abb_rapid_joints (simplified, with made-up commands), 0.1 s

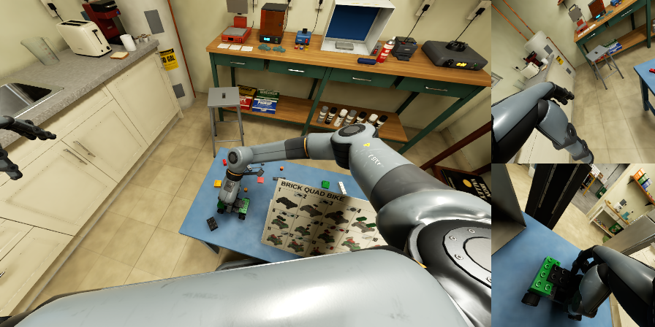R joints 65 32 -98 74 -60 58 69, 397 12 57, 6 1 -100, -83 56 -5, 15, tips 17 25 108, 26 66 109, 6 45 64, -14 43 56. L joints -5 55 39 128 65 -98 12, 434 472 413, 1 0 -100, -100 0 -1, 96, tips 17 13 122, 29 -106 123, 6 -107 125, -18 -107 121. Torso joints 734. Base. Head -7 55. Camera 122 -9 719, 57 -7 -82, -13 -99 0
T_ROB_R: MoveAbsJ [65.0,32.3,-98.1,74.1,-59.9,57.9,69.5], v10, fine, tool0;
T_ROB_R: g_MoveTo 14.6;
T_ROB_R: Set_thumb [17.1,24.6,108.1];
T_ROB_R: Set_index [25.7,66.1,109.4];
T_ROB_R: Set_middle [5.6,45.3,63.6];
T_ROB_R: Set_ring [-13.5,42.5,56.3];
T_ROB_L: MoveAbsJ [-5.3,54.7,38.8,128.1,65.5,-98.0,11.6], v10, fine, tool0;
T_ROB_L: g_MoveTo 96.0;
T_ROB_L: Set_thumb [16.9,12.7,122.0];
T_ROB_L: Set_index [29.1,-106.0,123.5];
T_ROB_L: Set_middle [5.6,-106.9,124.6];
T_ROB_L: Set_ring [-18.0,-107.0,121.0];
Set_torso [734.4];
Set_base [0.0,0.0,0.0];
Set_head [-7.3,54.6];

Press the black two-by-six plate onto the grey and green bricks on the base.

T_ROB_R: MoveAbsJ [65.0,32.2,-98.1,74.1,-59.9,57.9,69.5], v10, fine, tool0;
T_ROB_R: g_MoveTo 16.9;
T_ROB_R: Set_thumb [17.1,22.6,108.1];
T_ROB_R: Set_index [25.7,68.0,109.4];
T_ROB_R: Set_middle [5.6,45.3,63.5];
T_ROB_R: Set_ring [-13.5,42.5,56.2];
